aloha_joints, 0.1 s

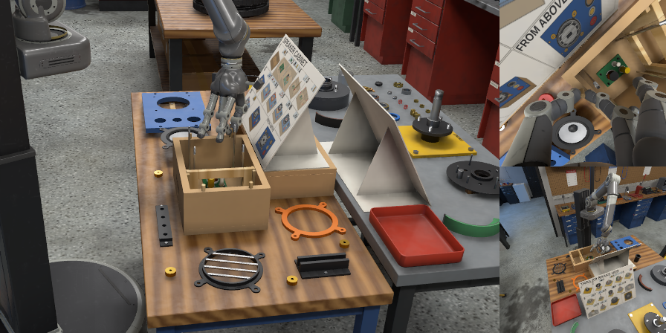R joints 11 48 -29 109 18 34 98, 464 -329 955, -7 -13 -99, -95 -30 10, 4, tips 0 -15 175, 30 96 176, 0 13 178, -30 103 174. Torso joints 918. Base. Camera -520 -1633 1694, 56 68 -47, 79 -61 5
[0.194, 0.835, -0.507, 1.895, 0.314, 0.597, 1.714, 0.03, 0.000, -0.015, 0.175, 0.030, 0.096, 0.176, 0.000, 0.013, 0.178, -0.030, 0.103, 0.174, 0.918, 0.000, 0.000, 0.000]

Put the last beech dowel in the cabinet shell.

[0.198, 0.844, -0.501, 1.891, 0.321, 0.589, 1.714, 0.00, 0.000, -0.005, 0.171, 0.030, 0.095, 0.176, 0.000, -0.004, 0.170, -0.030, 0.108, 0.170, 0.918, 0.000, 0.000, 0.000]
